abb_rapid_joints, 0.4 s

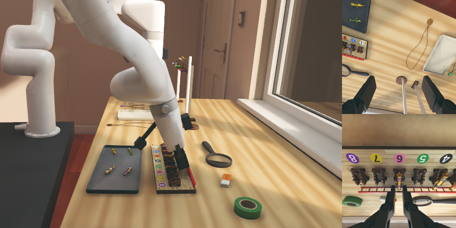R joints 69 18 -37 136 -8 14 -133, 500 -90 53, 34 -3 -94, 9 100 0, 15. L joints 91 -42 -69 127 -40 75 -127, 467 274 211, 0 0 -100, -21 98 0, 89. Camera 293 -813 392, 22 94 -27, 98 -21 5
T_ROB_R: MoveAbsJ [68.9,18.2,-37.4,136.0,-7.7,13.7,-132.9], vmax, fine, tool0;
T_ROB_R: g_MoveTo 15.0;
T_ROB_L: MoveAbsJ [91.5,-42.0,-69.3,126.6,-40.2,75.4,-127.3], vmax, fine, tool0;
T_ROB_L: g_MoveTo 89.0;

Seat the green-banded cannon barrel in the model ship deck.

T_ROB_R: MoveAbsJ [71.6,17.0,-39.9,134.6,-8.7,17.9,-128.1], vmax, fine, tool0;
